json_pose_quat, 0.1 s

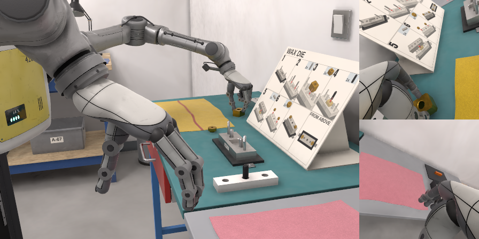R 601 -401 1052, 0 0 -100, 100 -5 0, 104, tips 9 -10 133, 25 112 135, 7 113 135, -11 113 131. L 640 564 879, 0 0 -100, -88 47 0, 14, tips 15 -28 134, 16 -71 135, 7 -47 77, -11 -44 69. Base. Camera 749 -801 1278, -23 92 -31, 97 23 -4
{"right": {"position": [0.601, -0.401, 1.052], "rotation": [0.000, -0.725, -0.688, -0.002], "gripper": 0.104, "thumb": [0.009, -0.010, 0.133], "index": [0.025, 0.112, 0.135], "middle": [0.007, 0.113, 0.135], "ring": [-0.011, 0.113, 0.131]}, "left": {"position": [0.640, 0.564, 0.879], "rotation": [0.001, 0.513, -0.859, 0.001], "gripper": 0.014, "thumb": [0.015, -0.028, 0.134], "index": [0.016, -0.071, 0.135], "middle": [0.007, -0.047, 0.077], "ring": [-0.011, -0.044, 0.069]}, "base": [0.000, 0.000, 0.000]}

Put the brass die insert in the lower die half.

{"right": {"position": [0.600, -0.401, 1.052]}, "left": {"position": [0.641, 0.563, 0.891], "gripper": 0.000, "thumb": [0.016, -0.048, 0.129], "index": [0.019, -0.052, 0.129], "middle": [0.007, -0.047, 0.074], "ring": [-0.011, -0.044, 0.066]}}
